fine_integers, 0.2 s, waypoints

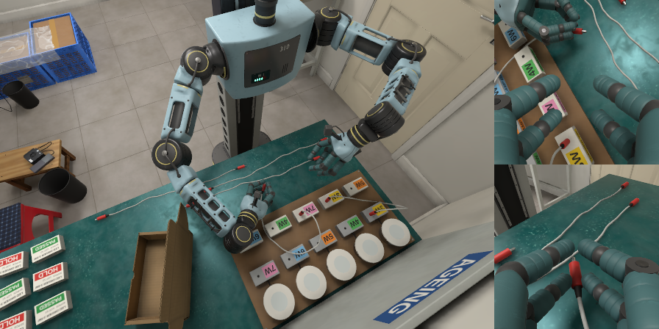R 420 -172 69, -58 72 -38, 78 63 0, 2, tips 19 -9 131, 19 9 131, -19 12 132, -19 -12 132. L 462 -20 184, -11 -57 -81, -82 52 -25, 28, tips 19 22 131, 19 -22 131, -19 -22 131, -19 22 131. Base. Camera 660 -373 816, -41 22 -88, 45 89 2
42002,-17215,6874,-8619,-18077,-5821,205,1857,-924,13106,1857,901,13125,-1857,1182,13194,-1857,-1170,13192,46233,-2047,18369,12047,-23930,6806,2787,1859,2204,13094,1857,-2202,13111,-1857,-2185,13146,-1857,2211,13068,0,0,0

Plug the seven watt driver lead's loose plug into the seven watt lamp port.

42948,-16855,8235,-8668,-18228,-5806,225,1857,-974,13129,1857,829,13075,-1857,282,12795,-1857,-189,12813,45503,-3184,18633,12048,-23947,6805,2724,1859,2210,13090,1857,-2210,13105,-1857,-2215,13152,-1857,2221,13062,17,55,2
